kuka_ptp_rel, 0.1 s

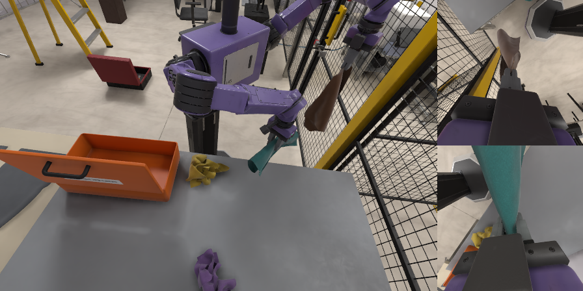R joints 119 30 60 114 -49 -81 8, 421 -76 1041, 0 0 -100, 100 -1 0, 27. L joints 154 46 50 101 -9 -117 -10, 444 233 1282, 0 0 -100, -100 1 0, 2. Torso joints 837. Base. Camera 620 -601 1657, -43 45 -78, 68 73 4

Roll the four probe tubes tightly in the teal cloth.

R: PTP_REL {A1 -0.08, A2 -0.01, A3 -0.01, A4 -0.14, A5 0.02, A6 -0.02, A7 -0.11}
R: GRIP(21.1)
L: PTP_REL {A1 -0.14, A2 -0.11, A3 0.02, A4 -0.15, A5 -0.02, A6 0.03, A7 -0.08}
L: GRIP(0.0)
SET_base({forward 0.3, left 0.0, turn_left 0.44})
